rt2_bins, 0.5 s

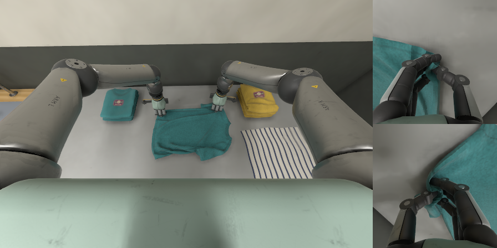R 649 -193 832, 7 -1 -100, -98 19 -7, 0, tips 0 -2 141, 23 -1 142, 0 15 147, -23 0 142. L 617 157 828, 2 1 -100, 100 2 2, 0, tips 0 1 140, 23 3 141, 0 -14 148, -23 0 142. Base. Head 0 60. Camera 125 -1 1543, 49 0 -87, 0 -100 0

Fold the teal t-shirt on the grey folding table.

0 112 126 151 122 84 147 255 128 129 128 128 127 128 128 127 128 128 127 128 120 129 144 129 78 128 255 128 128 128 128 129 128 128 129 128 128 129 128 128 128 128 128 128
